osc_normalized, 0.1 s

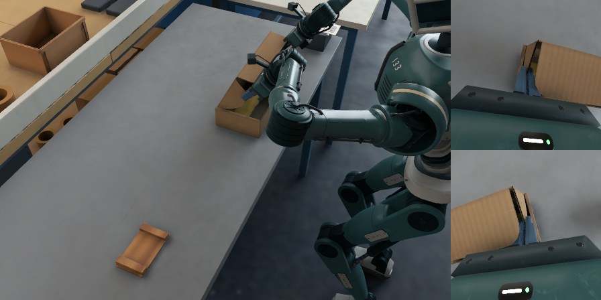R 516 -126 151, 63 1 -78, -3 -100 -4, 2. L 506 154 154, 63 1 -77, 5 -100 2, 2. Base. Camera 41 1148 1046, 33 -61 -72, -88 -47 -1

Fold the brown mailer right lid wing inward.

[-0.029, 0.000, -0.054, 0.002, -0.121, -0.001, 1.00, -0.027, -0.002, -0.052, 0.000, -0.115, 0.005, 1.00, 0.000, 0.000, 0.000]
